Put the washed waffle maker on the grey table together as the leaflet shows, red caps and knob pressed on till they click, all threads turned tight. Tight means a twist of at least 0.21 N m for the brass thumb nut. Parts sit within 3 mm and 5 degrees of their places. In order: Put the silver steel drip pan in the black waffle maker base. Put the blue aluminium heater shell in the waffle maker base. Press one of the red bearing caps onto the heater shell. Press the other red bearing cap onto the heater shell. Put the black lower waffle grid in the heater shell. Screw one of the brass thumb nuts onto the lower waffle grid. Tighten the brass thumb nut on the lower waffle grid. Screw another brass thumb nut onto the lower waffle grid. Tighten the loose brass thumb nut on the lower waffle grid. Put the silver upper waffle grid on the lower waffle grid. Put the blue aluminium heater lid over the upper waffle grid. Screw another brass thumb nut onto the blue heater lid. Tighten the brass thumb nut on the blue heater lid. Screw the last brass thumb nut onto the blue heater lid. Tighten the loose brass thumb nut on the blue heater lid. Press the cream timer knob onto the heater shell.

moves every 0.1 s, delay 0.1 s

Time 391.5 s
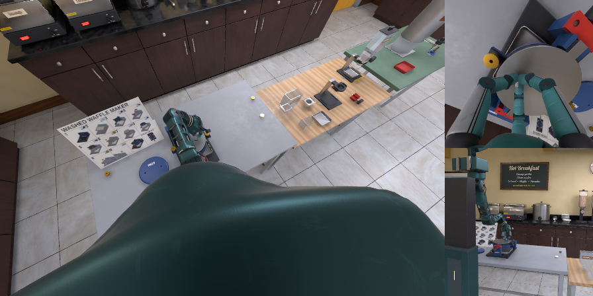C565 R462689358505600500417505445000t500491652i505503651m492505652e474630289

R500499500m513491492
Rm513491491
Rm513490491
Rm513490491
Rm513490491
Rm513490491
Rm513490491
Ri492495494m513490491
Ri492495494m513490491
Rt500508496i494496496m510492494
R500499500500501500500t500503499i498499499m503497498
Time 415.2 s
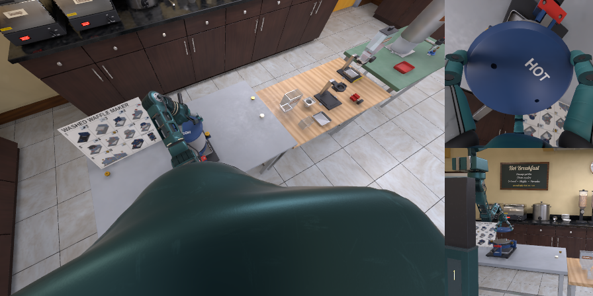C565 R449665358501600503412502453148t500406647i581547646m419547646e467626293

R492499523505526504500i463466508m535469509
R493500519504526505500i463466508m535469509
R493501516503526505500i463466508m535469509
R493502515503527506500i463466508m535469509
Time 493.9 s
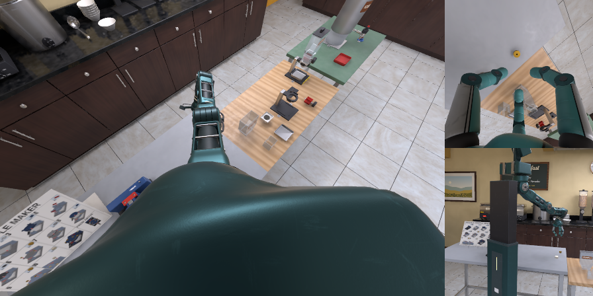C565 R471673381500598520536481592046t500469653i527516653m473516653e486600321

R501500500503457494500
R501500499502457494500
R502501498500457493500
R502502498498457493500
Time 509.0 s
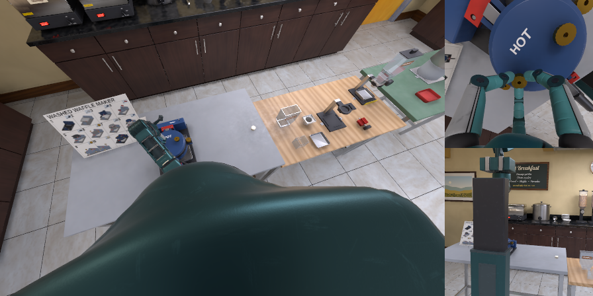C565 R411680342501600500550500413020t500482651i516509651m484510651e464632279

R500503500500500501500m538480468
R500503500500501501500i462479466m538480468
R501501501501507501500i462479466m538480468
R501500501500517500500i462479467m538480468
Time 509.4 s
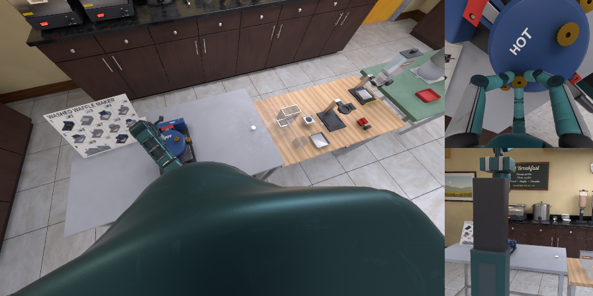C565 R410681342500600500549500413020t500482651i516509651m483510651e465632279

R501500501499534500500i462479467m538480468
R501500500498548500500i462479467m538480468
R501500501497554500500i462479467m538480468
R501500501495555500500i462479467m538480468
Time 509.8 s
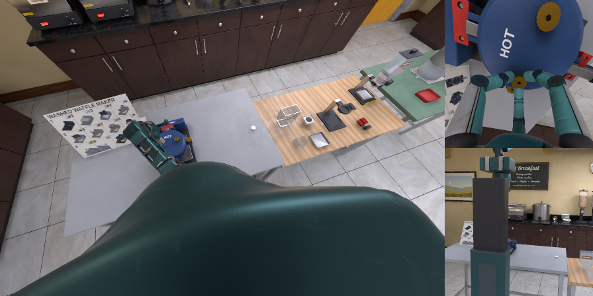C565 R411681342499600499506499400020t500482651i516509651m483510651e460630280

R502500500495555502500i462479468m538480468
R502500500496556503500i462479468m538480468
R502500500497556503500i462479468m538480468
R501500499498556503500t500528483i462479467m538479468
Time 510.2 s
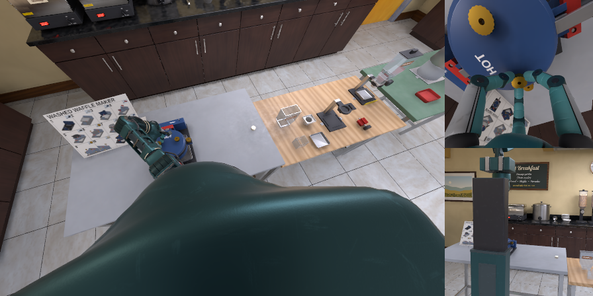C565 R411681342494600495432492427020t500483651i516509651m483510651e452620287

R501500499499556502500i462479467m538479468
R501500499499555502500i462479467m538479468
R501500499499556502500i462479467m538479468
R500500499500556502500i462479467m538479467
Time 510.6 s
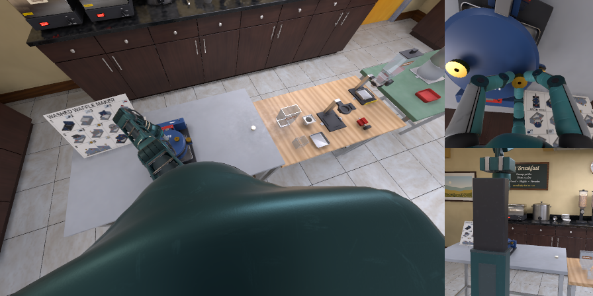C565 R411681341489599501401489499020t500483651i516509651m483510651e446609295

R500500499500555502500i462479467m538479467
R500500499500556502500i462479467m538479467
R499500500500556501500i461479467m538479467
R499500500500556501500i461479467m539479467
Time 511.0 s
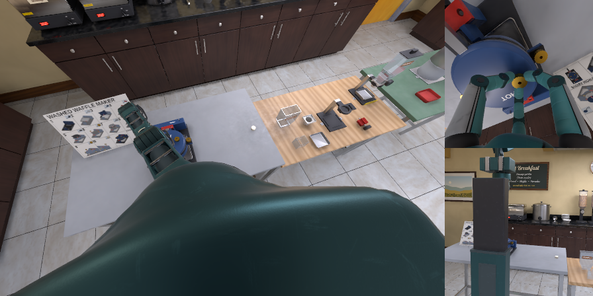C565 R411681341492599510432487572020t500483651i516509651m483510651e446603301

R499500501500556502500i461479467m538480467
R499500501500556502500i461479466m538480467
R499500502500556501500i461479466m538480467
R499500502501557501500i461479466m538480467
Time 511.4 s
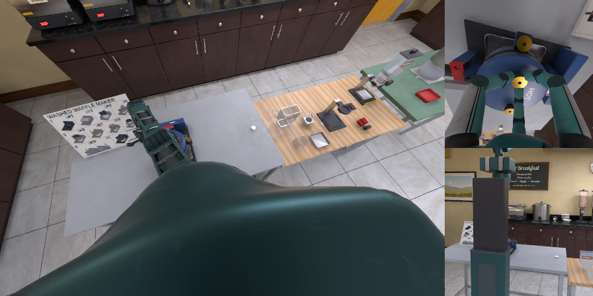C565 R411681341502599512505488599020t500483651i516509651m483510651e452608301

R499500502501557502500i461479466m538480467
R499500502501556502500i461479466m538480467
R499500502502556502500i461479466m538480467
R499500502502557501500i461479466m538480467
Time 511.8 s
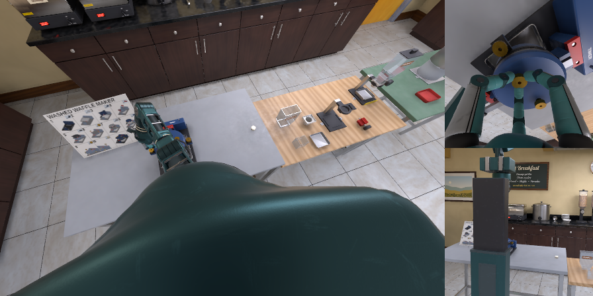C565 R411682341509599506576489564020t500483651i516509651m483510651e458618296

R500500502502557501500i461479466m539480467
R500500502502556500500i461479466m538480467
R500500502502556500500i461480466m539480467
R500500502502553500500i461480466m538480467
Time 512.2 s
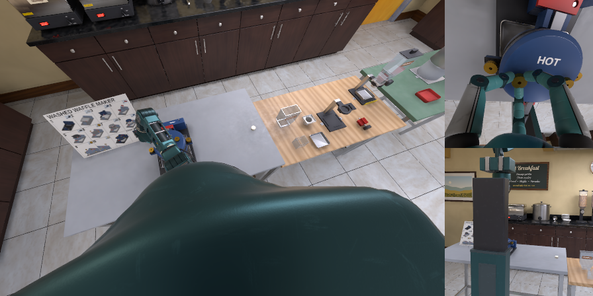C565 R411682341511599498599489488020t500483651i516509651m483510651e463626289

R500500502502534501500i461480466m539480467
Ri461480467m539480467
R499500501501502500500i461480467m539480467
Ri461480467m539480467
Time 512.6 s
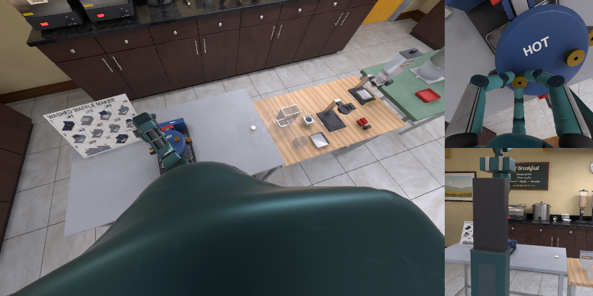C565 R410682342508600494581490442020t500483651i516509651m483510651e463628285

Ri461480467m539480467
Rt500521488i468484477m531484477
Rt500508497i488494494m512494494
Rt500499500i500500501m500500501
R500500501t500499500i501500500m499500500
R500500501500496500500t500498500i501501500m499500500
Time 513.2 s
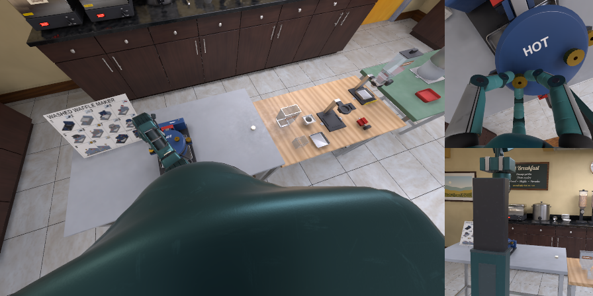C565 R410681342508600495581490442024t500481651i518510653m482511652e463629285

R500500500500477499500t500498500i501501499m499500499
R500499499500456499500t500495500i504502499m497502499
R500498500500445500500t500493501i505503500m496502500
R500498500499443500500
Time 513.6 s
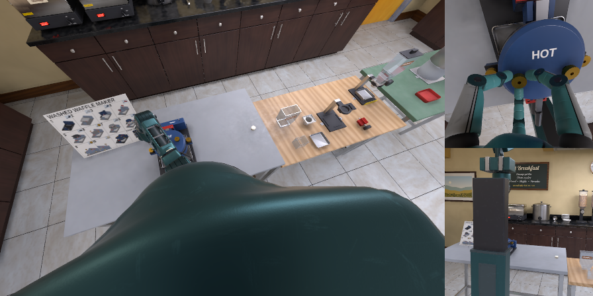C565 R411681341511599499597489480030t500477651i520512652m479512652e463627287

R500499499499443500500t500497501
R500499499500443500500
R500499499500442500500
R500499500500443499500
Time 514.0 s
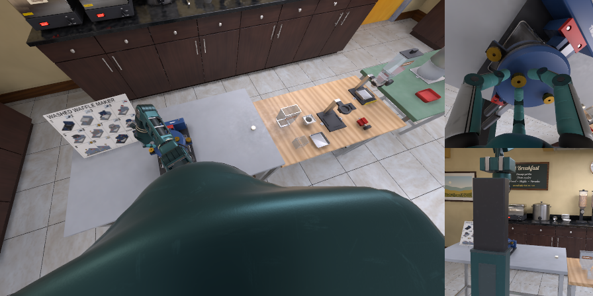C565 R411681341509599508580489559037t500473652i523513652m477513652e460621294

R501499500500443499500
R501499500501443499500
R500499499501443499500
R500500499501442499500
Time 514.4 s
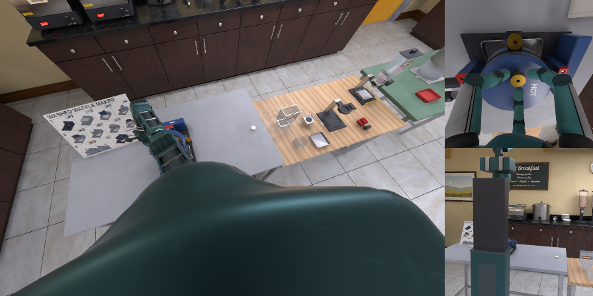C565 R411681341501599513509487599037t500473652i523514652m477513652e454611300

R500500500500442499500
R500500500500443500500
R500499500500443500500
R501500499500443499500
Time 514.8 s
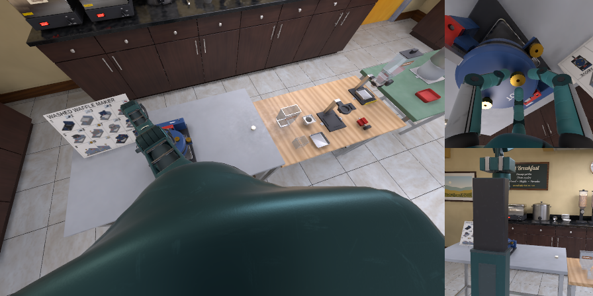C565 R411681342491599510433486573037t500473652i523514652m477513652e447603302

R500499500500443498500
R500500501500443498500
R500500501500443498500
R500500500501443498500
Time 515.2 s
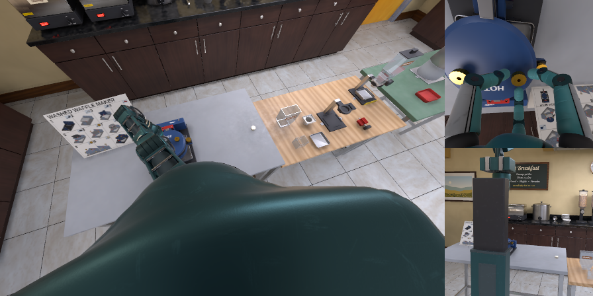C565 R411681342488599500401488499037t500473652i523514652m477513652e446608297

R499500500501443499500
R500501500501442499500
R500500500501443499500
R500500499501443499500
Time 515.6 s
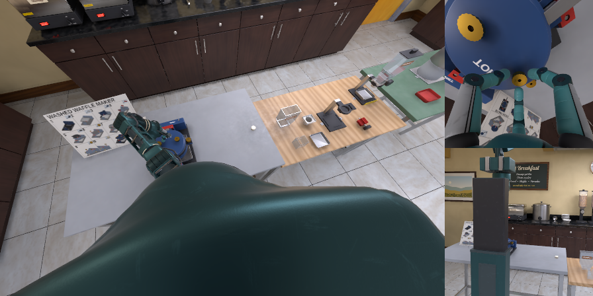C565 R411681342493599492435490425037t500473652i523514652m477513652e451618289

R499501499500443500500
R500501500500443500500
R500501500500443500500
R500501500500447500500
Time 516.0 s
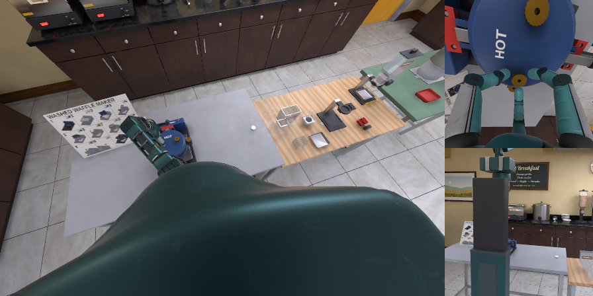C565 R410681341502599490512490401037t500473652i523514652m477513652e458626284

R500500501501466500500
hold
hold
hold
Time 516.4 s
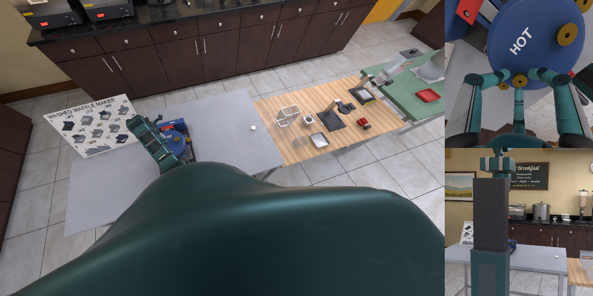C565 R410681342505600492550491414037t500473652i523514652m477513652e461629283

hold
Rt500502500i498499500m502499500
R501500499t500504500i496498500m504498500
R501500499499500500500t500504500
Rt500504500i496498500m504498500
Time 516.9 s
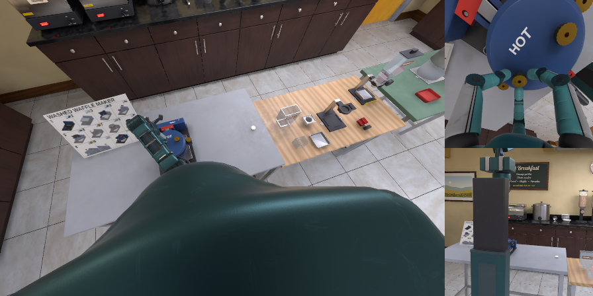C565 R411681341505600492550490414032t500476652i521512652m479512652e461629283

Rt500504500i496498500m504498500
R500500500500504500500t500504500i496498500m504498500
R500500500500523500500t500503499i496498498m504498498
R501501500500544500500t500507497i491495495m510494495
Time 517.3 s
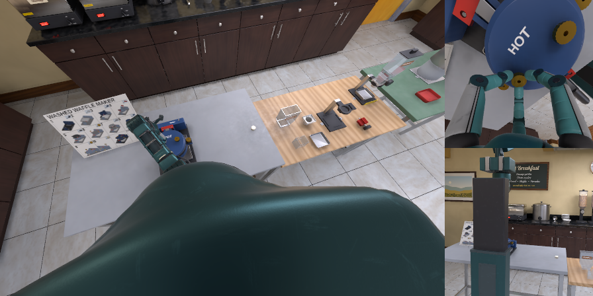C565 R411681341505599491545490411025t500479653i518510653m482510653e461629283

R501501500500555500500t500512494i485492491m515491491
R500500500500557500500t500513493i484491491m517490490
R500500500500557500500t500513493i484491491m517490490
R500499500500558500500t500513494
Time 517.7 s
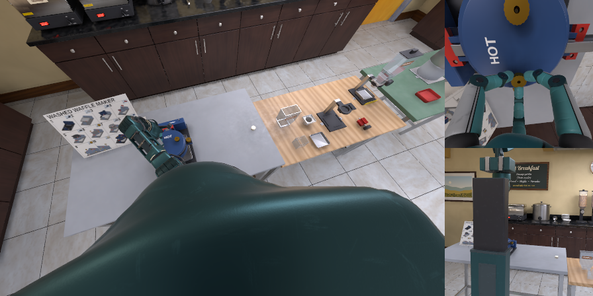C565 R411681341496599490469489406022t500481651i517510651m483510651e456625284

R500499500500557500500
R500499500500557501500
R500499500500557501500
R500499500499557501500
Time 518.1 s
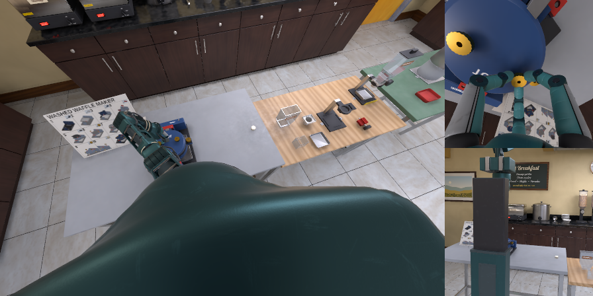C565 R411681341489599497409489460022t500481651i517510651m483510651e449616290

R500499500499557502500
R500499500500558502500
R499499500500557501500
R499499500500558501500
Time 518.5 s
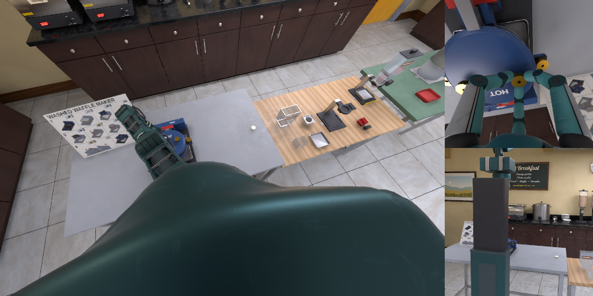C565 R411681341489599507410487541022t500481651i517510651m483510651e446606298

R499499500500558502500
R499499500500558502500
R499499501499557502500
R499499501499558502500
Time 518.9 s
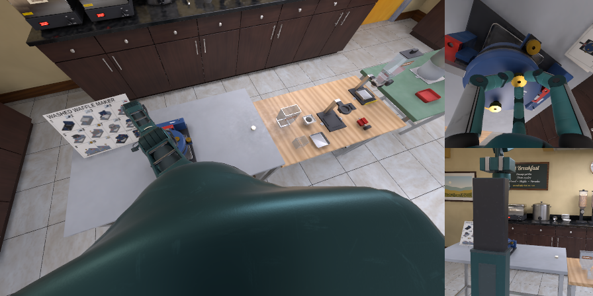C565 R411681341497599513469487594022t500481651i517510651m483510651e448604301

R499499501499558502500
R499500501499558502500
R499500501500558502500
R499499501500557502500
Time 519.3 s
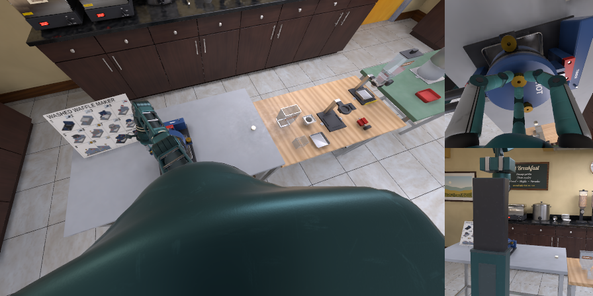C565 R411681341507599510550488586022t500481651i517510651m484510651e455613299

R499499501501558502500
R500500501501558502500
R500499501501558501500
R500499501501558501500
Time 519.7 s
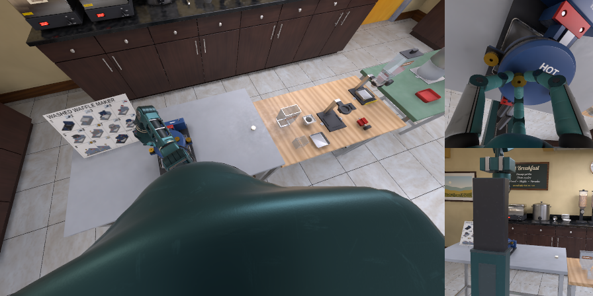C565 R411681341511599502597489520022t500481651i517510651m484509651e461623292

R500500501502558501500
R500499501502554501500
R499499501502534501500
hold
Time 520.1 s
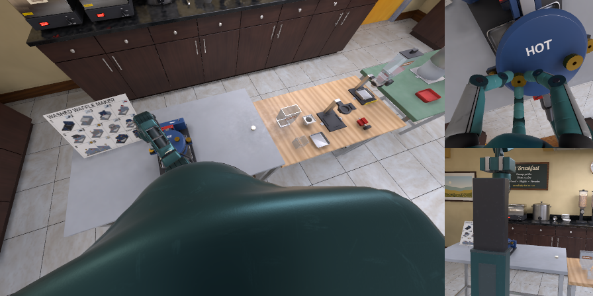C565 R411681341509599494583489446022t500481651i517510651m484509651e463628286

hold
R499499501501500500500
Rt500508496i490494495m511493494
Rt500506497i492495496m508495496
Rt500502499i497498499m503498499
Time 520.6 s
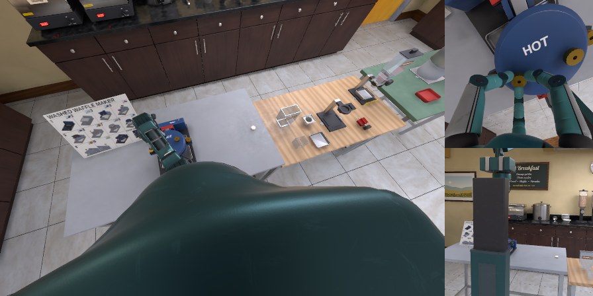C565 R411681341508599494581490442022t500481651i517510651m483510651e463629285

R500499501500501500500t500499500i500500499m499500500
Rt500499500i501500500
R500500500500496500500t500498500i501501500m499501500
R500500500500476500500t500498500i502501500m499501500
R500500499500455499500t500497500i503502500m497502500
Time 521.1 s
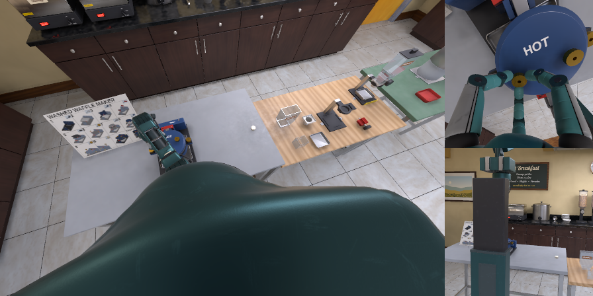C565 R411681341509599495584490446027t500479651i519511652m481511652e463629285

R500499500500445500500
R500499500500443500500t500498500
R500500500500443500500t500497500i502501500m498501500
R500500499500443500500t500497501i502501501
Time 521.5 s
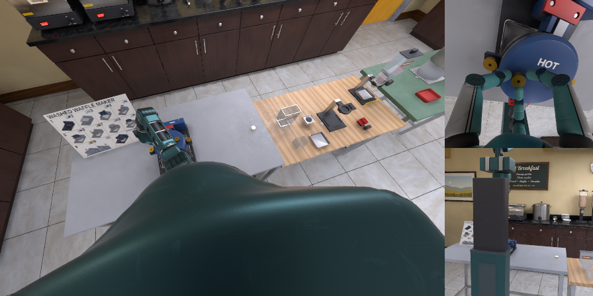C565 R411681341511599504597489522033t500476652i522512652m479512652e462625290

R500500500500443499500
R500500500500443499500m499501501
R500499500500443499500
R500499500500443499500
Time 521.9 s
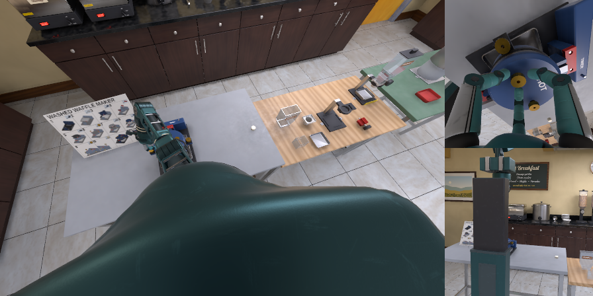C565 R411681341505599511549488586037t500473652i523513652m477513652e457616297

R500499500501443499500
R501500499501442499500
R501500499501443500500
R500499499500443500500
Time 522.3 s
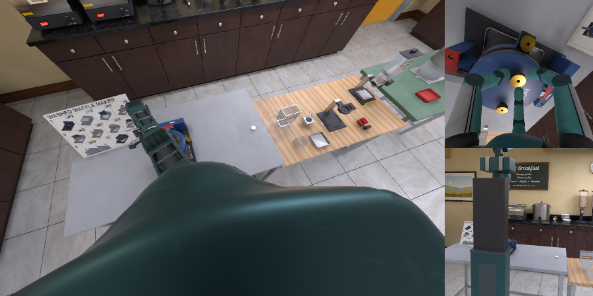C565 R411681341496599513468486594037t500473652i523513652m477514653e450606301

R500499500500443499500
R500499501500442499500
R500500501500443499500
R500500500500443498500
